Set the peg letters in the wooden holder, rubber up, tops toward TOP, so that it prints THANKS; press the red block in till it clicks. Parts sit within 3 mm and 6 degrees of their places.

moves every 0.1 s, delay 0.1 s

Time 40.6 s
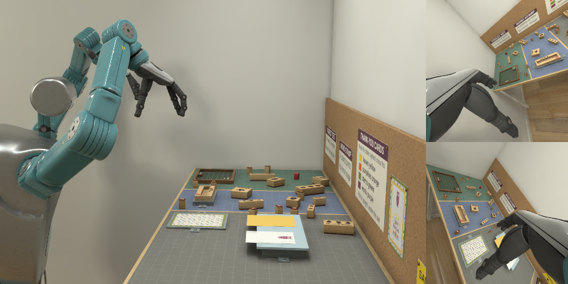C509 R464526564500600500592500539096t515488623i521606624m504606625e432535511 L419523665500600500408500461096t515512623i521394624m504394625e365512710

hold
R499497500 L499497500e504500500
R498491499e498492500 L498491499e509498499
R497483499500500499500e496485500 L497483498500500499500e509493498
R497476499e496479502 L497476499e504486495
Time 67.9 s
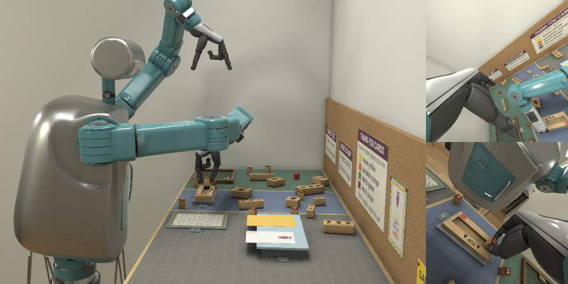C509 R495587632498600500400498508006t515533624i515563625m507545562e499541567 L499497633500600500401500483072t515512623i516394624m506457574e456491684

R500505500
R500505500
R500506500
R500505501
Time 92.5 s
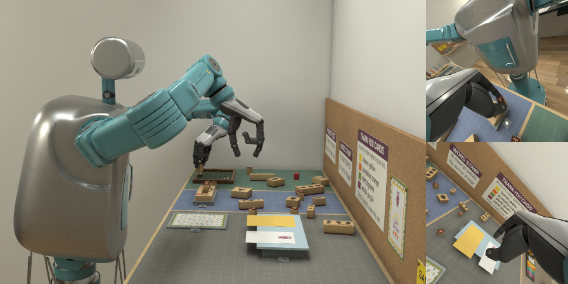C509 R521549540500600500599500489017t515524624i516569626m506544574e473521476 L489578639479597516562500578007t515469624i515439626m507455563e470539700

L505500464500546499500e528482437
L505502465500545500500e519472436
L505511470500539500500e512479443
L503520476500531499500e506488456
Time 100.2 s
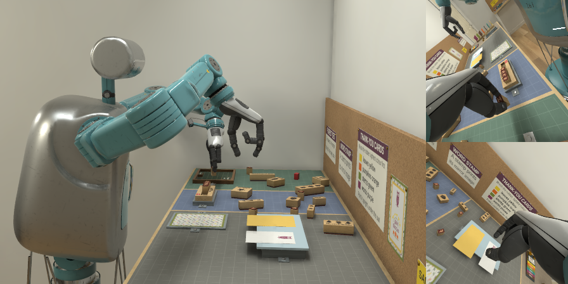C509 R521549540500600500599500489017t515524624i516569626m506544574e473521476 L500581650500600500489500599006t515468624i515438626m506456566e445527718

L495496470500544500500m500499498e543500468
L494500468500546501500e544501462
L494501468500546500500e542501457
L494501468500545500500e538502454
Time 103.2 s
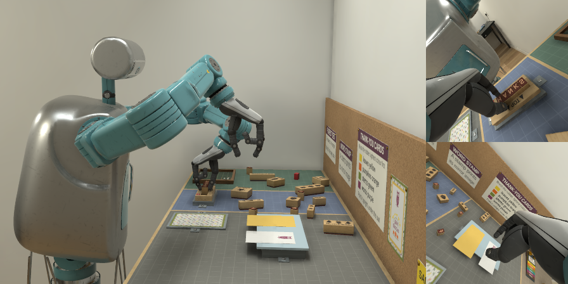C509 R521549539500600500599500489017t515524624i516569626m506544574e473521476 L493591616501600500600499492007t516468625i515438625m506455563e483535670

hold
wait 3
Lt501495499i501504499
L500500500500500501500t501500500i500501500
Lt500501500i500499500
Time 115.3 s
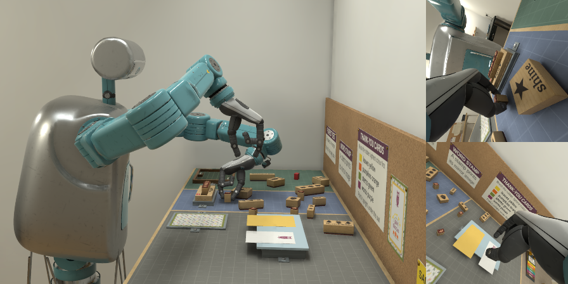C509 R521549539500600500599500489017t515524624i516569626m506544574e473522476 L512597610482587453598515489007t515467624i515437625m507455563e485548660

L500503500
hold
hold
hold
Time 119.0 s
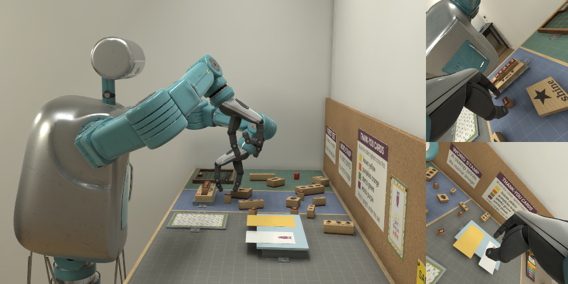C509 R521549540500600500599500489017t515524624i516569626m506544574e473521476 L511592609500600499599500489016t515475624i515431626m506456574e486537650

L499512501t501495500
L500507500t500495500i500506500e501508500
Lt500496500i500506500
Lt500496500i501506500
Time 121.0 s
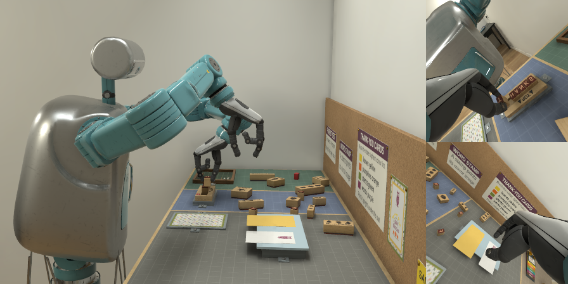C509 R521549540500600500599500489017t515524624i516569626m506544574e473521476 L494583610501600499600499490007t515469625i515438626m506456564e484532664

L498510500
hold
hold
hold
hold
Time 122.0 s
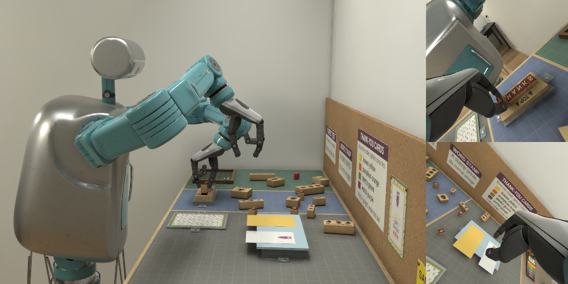C509 R521549540500600500599500489017t515524624i516569626m506544574e473521476 L493588611500600499600500491007t515469625i515438626m506455563e484534666

L500505500499500500500
L500506500
L500506500
L500504501
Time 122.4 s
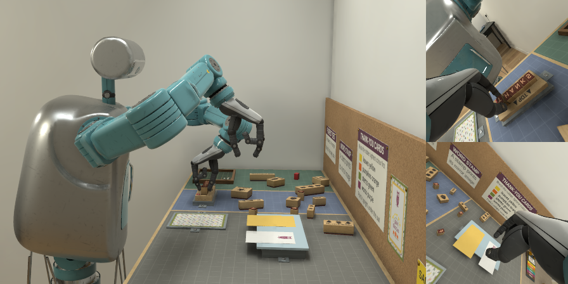C509 R521549540500600500599500489017t515524624i516569626m506544574e473521476 L493590611500600498600500491007t515469625i515438626m506455563e484536667

L500502503
L500501503
L500502501
hold
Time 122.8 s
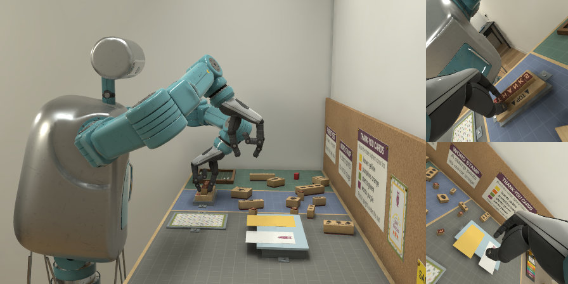C509 R521549540500600500599500489017t515524624i516569626m506544574e473521476 L493591612500600498600500491007t515469625i515438626m506455563e484537667

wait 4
Lt500496499i501505499
Lt499500500i500501500
Lt500501500i500499500
L500499500t500502500i500498500
L500494500t501502500i500498500
L500485500t500503500i499497500
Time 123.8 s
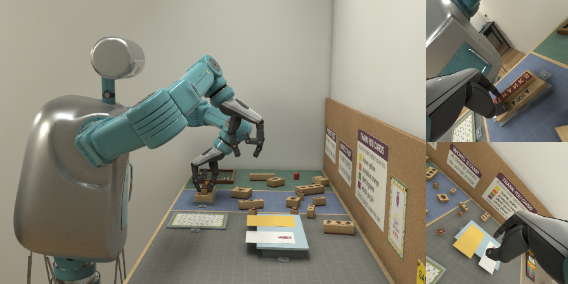C509 R521549539500600500599500489017t515524624i516569626m506544574e473521476 L493591612500600498600500491010t515471625i515436626m506455563e484537667

L502472501500498500500t500505500i500494500m500502503e498483501
L505464504500493500500m500501503e496478505
L514471514502478500500m500501507e494484516
L524483523503463501500m500500506e492491526
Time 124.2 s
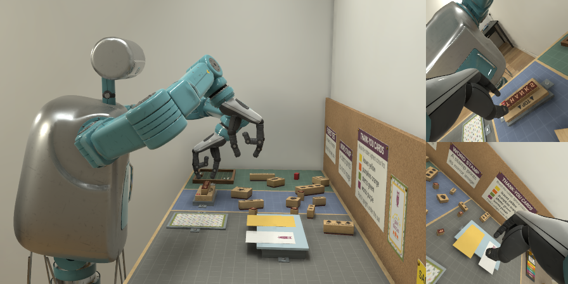C509 R521549539500600500599500489017t515524624i516569626m506544574e473521476 L494579613500600499600500499017t515475625i515431626m506456566e483531668

L530493528502456501500m500500504e490499533
L531498529502454501500m500500502e488500534
L531500529502454502500m500500502e487501532
L532500529502454502500m500500502e486499529
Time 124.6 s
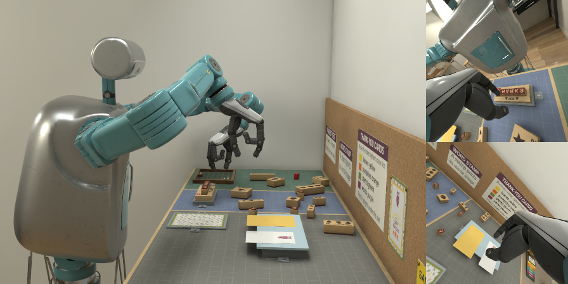C509 R521549540500600500599500489017t515524624i516569626m506544574e473522476 L507576626498600502580500560018t515476625i515430626m506456571e479529681

L531501529502454502500m500500502e485499528
L531500529502454502500m500500502e484500527
L531500529501454503500m500500502e483499525
L531500529500454503500e482496523
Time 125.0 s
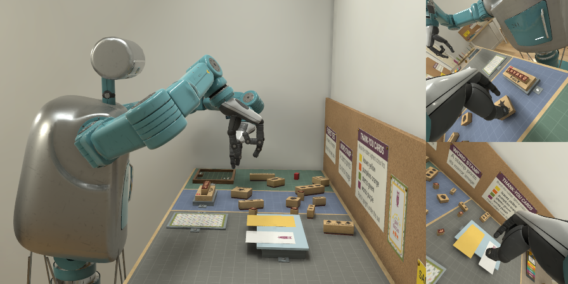C509 R521549539500600500599500489017t515524624i516569626m506544574e473522476 L522576640491600501514500599018t515476625i515430626m506457574e471528696

L531500530500454502500e483493520
L531500530500454502500
L531500530499454502500
L530500530499454502500e486489511
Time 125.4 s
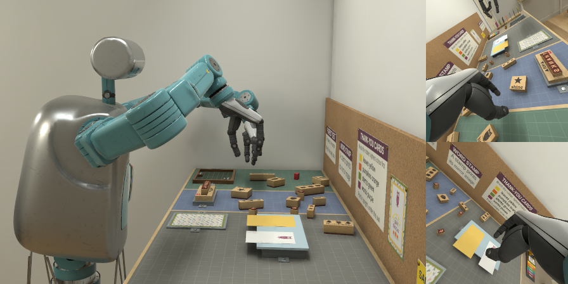C509 R521549539500600500599500489017t515524624i516569626m506544574e473521476 L534576651489599495455500589018t515476625i515430626m506457574e466526702

L530500529498453502500e488483506
L530500529498453501500e491481500
L529501529498454501500e496482496
L529500529498454501500e501486492
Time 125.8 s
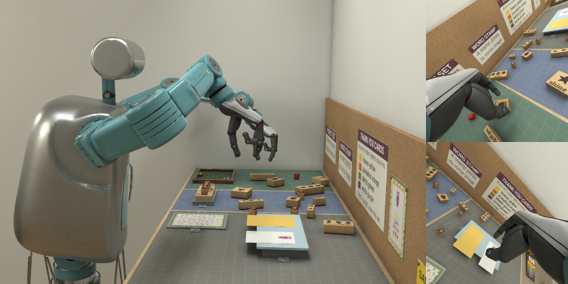C509 R521549539500600500599500489017t515524624i516569626m506544574e473522476 L547576664493599484408500540018t515476625i515430626m506457574e461521704

L529500529498454500500e506494491
L530501528498454500500e510501489
L530500528498454499500e516506486
Re500501499 L530501528498453498500e521509479
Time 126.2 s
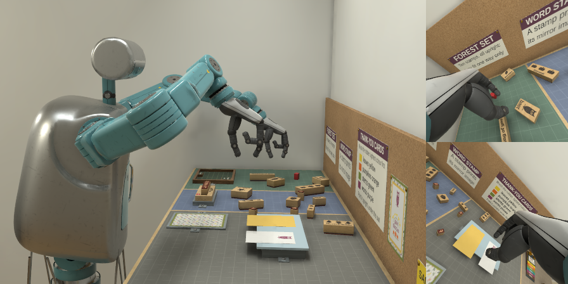C509 R521549540500600500599500489017t515524624i516569626m506544574e473522476 L561576678507598479406499465018t515476625i515430626m506457574e465519699

L530502528499453498500
L529505525499455498500
L521519518500466498500e527525466
L512533510501479499500
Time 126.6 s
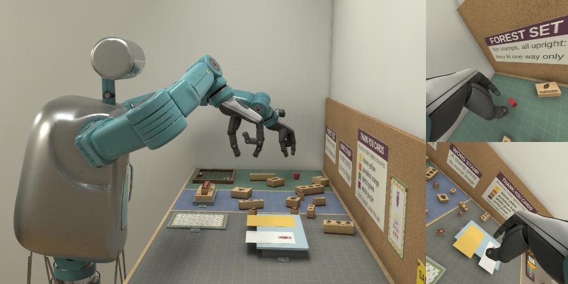C509 R521549539500600500599500489017t515524624i516569626m506544574e473522476 L573578688520597484440499420018t515476625i515430626m506457574e474523689

L505532505501490500500
L502521501
L501509499
L500503499500500500500
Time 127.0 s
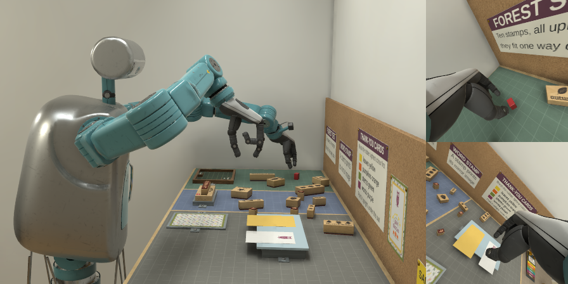C509 R521549539500600500599500489017t515524624i516569626m506544574e473521476 L575589690522597487452500413018t515476625i515430626m506457574e479532682

hold
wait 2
L504502498
L507506497
L509512495501501500500
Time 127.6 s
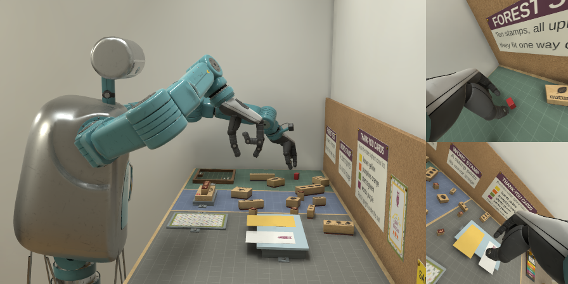C509 R521549540500600500599500489017t515524624i516569626m506544574e473521476 L575589690523597487452500412018t515476625i515430626m506457574e480533681

L508516496t500496500i500505500
L505515498500501500500t500494500i500507500
L502512500t500494500i500508500
Lt500495500i500508500
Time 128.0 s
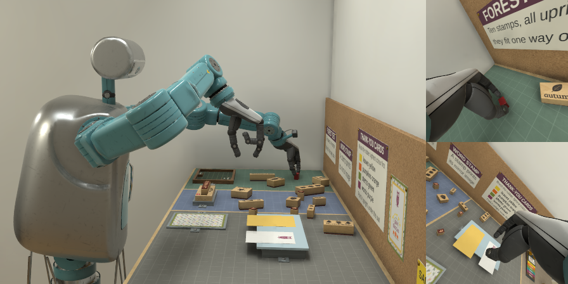C509 R521549539500600500599500489017t515524624i516569626m506544574e473521476 L578595688522597487451500413013t515473625i515434626m506457574e482539676

L500502500t500495500i501508500
Lt500498499i501505498
L500501500t500493498i501507497m500500498
Lt500491497i501509496m500500497
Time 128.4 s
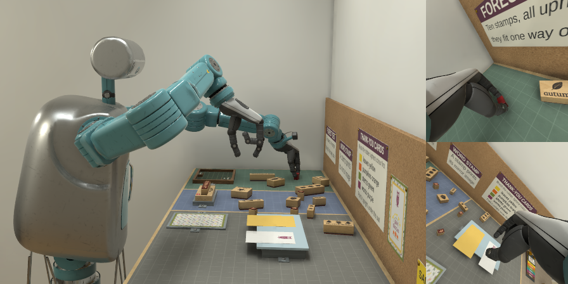C509 R521549539500600500599500489017t515524624i516569626m506544574e473521476 L578596688522597487451500413008t515471625i516439627m506457574e482540675

Lt501490497i501508497
Lm500500497
Lt501491498m500500497
L500499500
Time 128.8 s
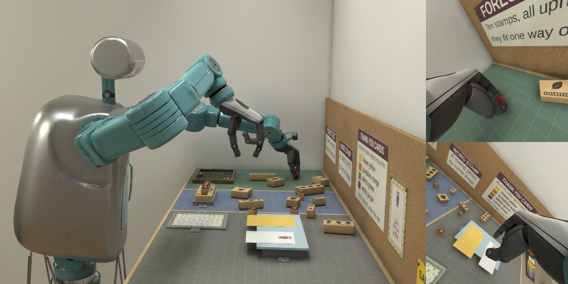C509 R521549539500600500599500489017t515524624i516569626m506544574e473521476 L578597688522597487451500413007t515470624i516440625m507456571e482541675

L500494500i501509498m500500497
L500486500
L500474500m500500497
L499464500500501500500
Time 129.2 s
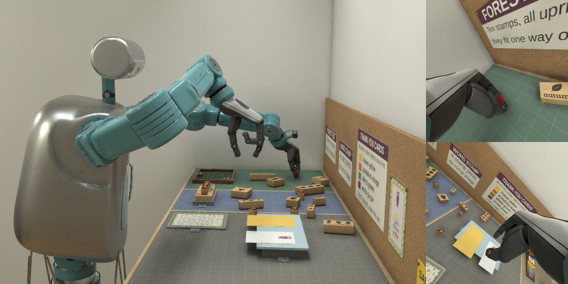C509 R521549539500600500599500489017t515524624i516569626m506544574e473521476 L579594688522597487451500413007t515470624i515439626m507456568e482539676

L495460495500508500500m500500497
L488463489500517500500
L480477482500529501500
L473492475500540501500m500499498e470486547
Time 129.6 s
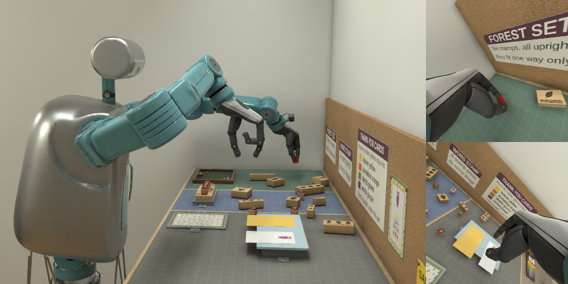C509 R521549539500600500599500489017t515524624i516569626m506544574e473521476 L576578686521597485440500420007t515470624i515440626m507456565e478529683

L470499472499545500500e471495543
L469500471499545500500
L470501470499545501500
L471501470499546501500
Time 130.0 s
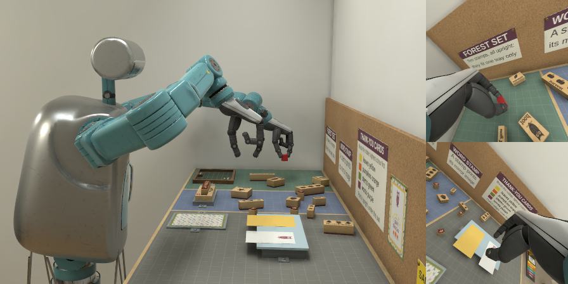C509 R521549540500600500599500489017t515524624i516569626m506544574e473522476 L563576674508597476405500469008t515470624i515440626m507455563e467526700

L471501470499546500500
L470501470499545500500e502514502
L470501470499545501500
L470500469499546501500
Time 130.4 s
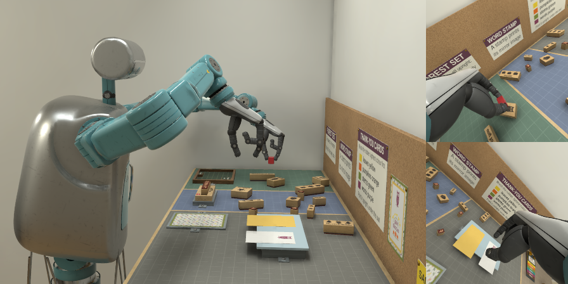C509 R521549540500600500599500489017t515524624i516569626m506544574e473522476 L550576662492597477406500534008t515470624i515440626m507455563e464533705

L470502468499546501500
L470502468499546501500
L469501467500546501500e520504473
L469501467500545501500e520500470
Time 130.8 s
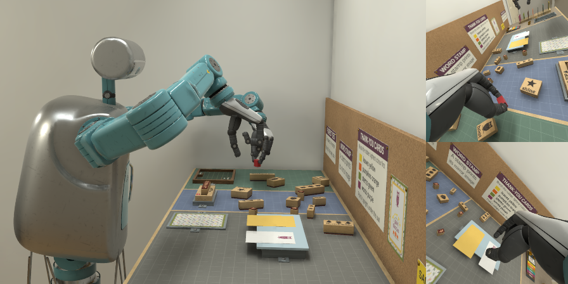C509 R521549540500600500599500489017t515524624i516569626m506544574e473522476 L535576647478597489455500589008t515470624i515440626m507455563e472538696

L469501468500545501500e519500468
L469501468500545501500e517502466
L469501468500545501500e516501464
L468500468500545501500e513500464
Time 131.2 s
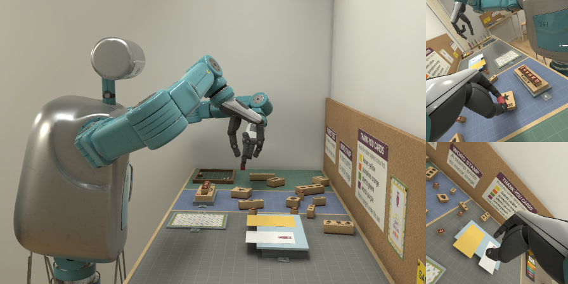C509 R521549540500600500599500489017t515524624i516569626m506544574e473522476 L523576636475597504512500599008t515470624i515440626m507455563e478538686

L468500469500544501500e512499464
L468500469500544500500e510499464
L467500469500544500500e508493464
L467500469500544500500e505485464
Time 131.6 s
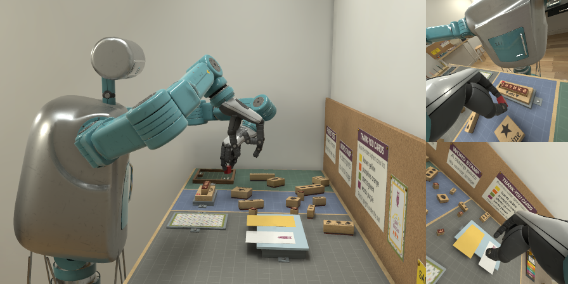C509 R521549539500600500599500489017t515524624i516569626m506544574e473522476 L510576623482597518571500570008t515470624i515440626m507455563e483537671

L467501470500544501500e503484462
L469505471500543501500e501491463
L475517478500533500500e502504472
L483528486500521500500e502513483
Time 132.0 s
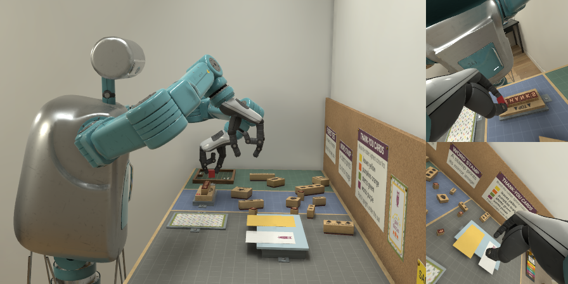C509 R521549539500600500599500489017t515524624i516569626m506544574e473521476 L497577610497597525599500512008t515470624i515440626m507455563e485532655

L493527493500510501500e501513491
L498518497500504500500
L500509500
hold
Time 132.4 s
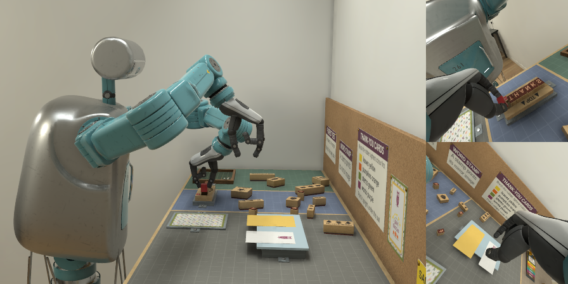C509 R521549539500600500599500489017t515524624i516569626m506544574e473522476 L492587606502597526600500491008t515470624i515440626m507455563e485537650

hold
hold
hold
L500501503502501501500
L499502505504502502500
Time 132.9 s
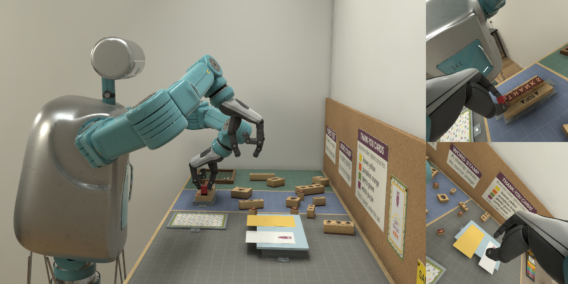C509 R521549539500600500599500489017t515524624i516569626m506544574e473522476 L492588606503597526600500491008t515470624i515440626m507455563e485537650

L499504503
L500504501
L500504501
L500504500
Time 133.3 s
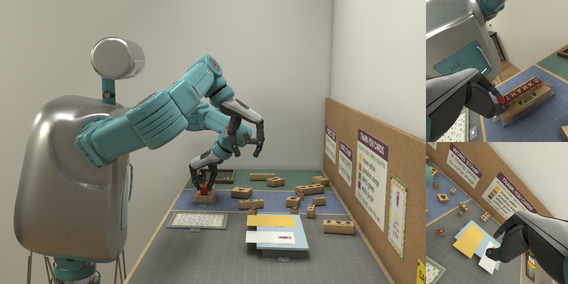C509 R521549539500600500599500489017t515524624i516569626m506544574e473522476 L492589608501596529599502489008t515470624i515440626m507455563e486538649

L500505500
L500505500
L500504500
L500503500
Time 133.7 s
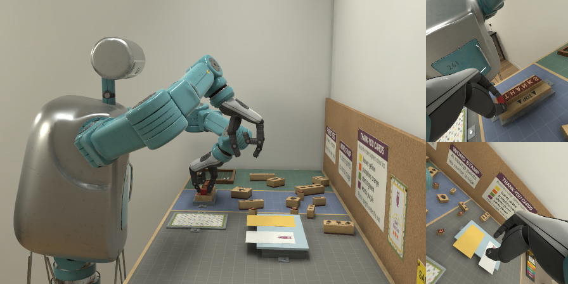C509 R521549539500600500599500489017t515524624i516569626m506544574e473522476 L492591608501596529599502489008t515470624i515440626m507455563e486539649

L500502500
hold
hold
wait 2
Lt501496499i501504499
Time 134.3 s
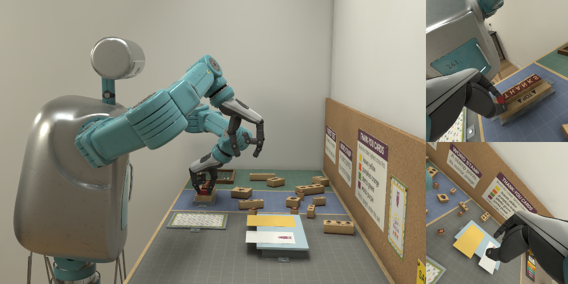C509 R521549539500600500599500489017t515524624i516569626m506544574e473522476 L492592608502596529599502489008t515470624i515440626m507455563e486540649

L500501500t499500500i500501500
Lt500501500i500499500
L500500500t500502500i500499500
L500495500t500503500i500498499
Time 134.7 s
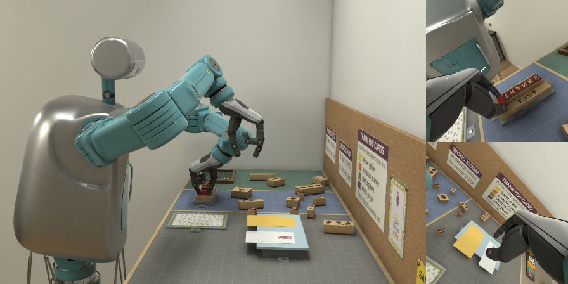C509 R521549539500600500599500489017t515524624i516569626m506544574e473522476 L492592608502596529599502489009t515470624i515438626m507455563e486540649

L500489500t500504500i500498500
L500483500497498499500t500505500i500493500m500502503
L501481500493495499500t500496500i500504500m499501511
L501486499486491500500t500493500i501508500e499487524
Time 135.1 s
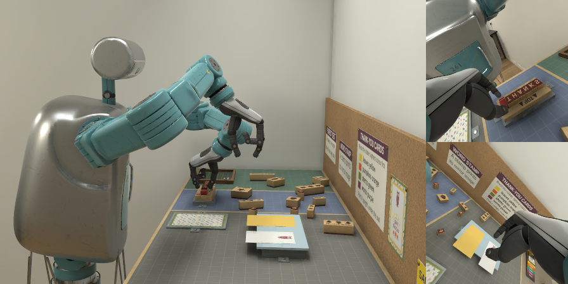C509 R521549539500600500599500489017t515524624i516569626m506544574e473522476 L492586607502596526600500491015t515475625i515434626m507456564e486538650

L501493498481488500500t500493500i500508499e497489534
L502496499483489500500t500494500i501508499m500500503e497496531
L501498499488492500500t500495500i501507500
L500499499494496500500t500495500i501505500
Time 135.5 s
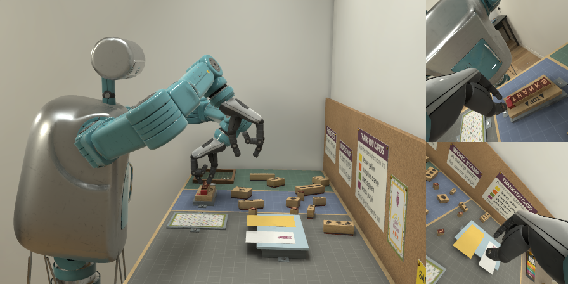C509 R521549540500600500599500489017t515524624i516569626m506544574e473522476 L493583606500600503600500506002t515467625i516444626m506456574e485534662

Lt500495500i501505500
Lt500495500i500504499
Lt500495500
Lt500497500
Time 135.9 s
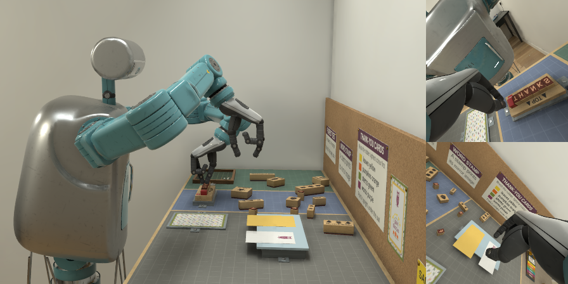C509 R521549539500600500599500489017t515524624i516569626m506544574e473522476 L492583606500600500600500509000t515462625i517449626m506457574e484535665

Lt500496499i501504499m500500498
Lm500500497
hold
Lm500500498
hold
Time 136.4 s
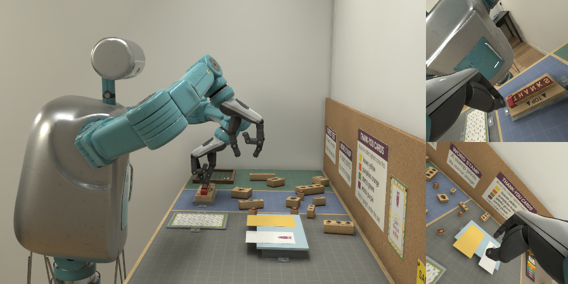C509 R521549539500600500599500489017t515524624i516569626m506544574e473522476 L493583606500600500600500509000t515461625i517449626m506457571e484535665

Lm500500499
hold
L500501500
L500503502
L499505504
L499509505
L499511504i500503499
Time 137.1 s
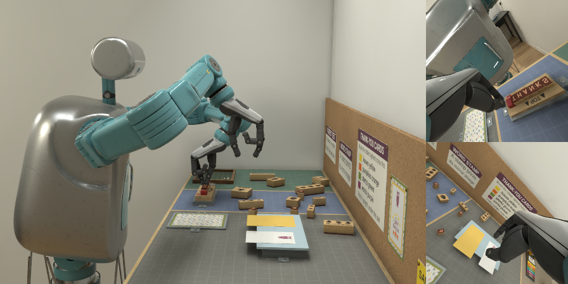C509 R521549539500600500599500489017t515524624i516569626m506544574e473522476 L492584607500600500600500509000t515461625i517449626m506457571e484535666

L500510502
L500508501i500502499
L501508500t500497499
L502508499t500498499i500501500
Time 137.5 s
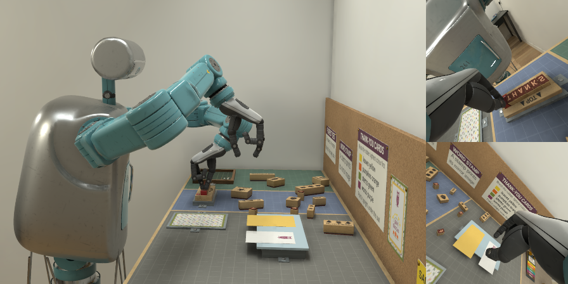C509 R521549539500600500599500489017t515524624i516569626m506544574e473522476 L492588608500600500600500508000t515461625i517450625m506457571e484538667

L503511498i500499500m500500502
L504514499t500497499
L504515498t500496499i499500500m500500502
L503517498t500495499i499500500e501504498
